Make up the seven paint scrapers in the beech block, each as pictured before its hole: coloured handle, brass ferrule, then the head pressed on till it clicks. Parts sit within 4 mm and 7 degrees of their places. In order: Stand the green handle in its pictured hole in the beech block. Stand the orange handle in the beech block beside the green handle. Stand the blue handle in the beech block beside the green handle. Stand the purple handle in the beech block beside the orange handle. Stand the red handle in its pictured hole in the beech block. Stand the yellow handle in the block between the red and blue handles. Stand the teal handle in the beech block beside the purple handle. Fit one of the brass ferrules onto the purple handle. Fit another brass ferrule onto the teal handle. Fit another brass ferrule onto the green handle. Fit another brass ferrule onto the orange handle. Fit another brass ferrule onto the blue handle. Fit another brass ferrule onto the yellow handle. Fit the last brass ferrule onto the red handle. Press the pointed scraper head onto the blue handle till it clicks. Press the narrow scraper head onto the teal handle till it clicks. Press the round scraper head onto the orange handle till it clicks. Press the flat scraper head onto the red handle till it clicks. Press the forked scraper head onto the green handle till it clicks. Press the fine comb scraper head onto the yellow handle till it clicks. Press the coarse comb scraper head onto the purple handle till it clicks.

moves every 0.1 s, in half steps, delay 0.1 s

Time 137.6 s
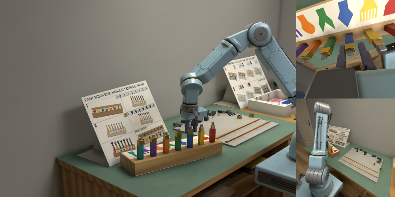C515 R540638634496600506586501551029e608542648

R516450525500502500500
R536478557500506500500e543478526
R548504586500514500500
R558516605500524500500
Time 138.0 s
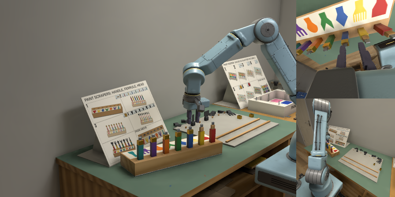C515 R545631643495600506588501548029e617537652

R563520609500530500500
R561522609498534498500
R561522609498534498500
R563522611500534498500
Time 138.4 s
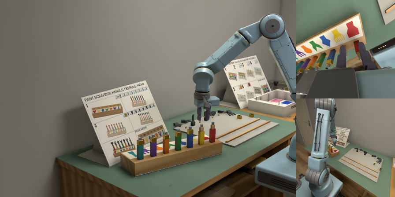C515 R559635667497600506597501526029e625534658

R563522609502534498500
R563522611500536500500
R561522609500536500500
R561522609502534498500
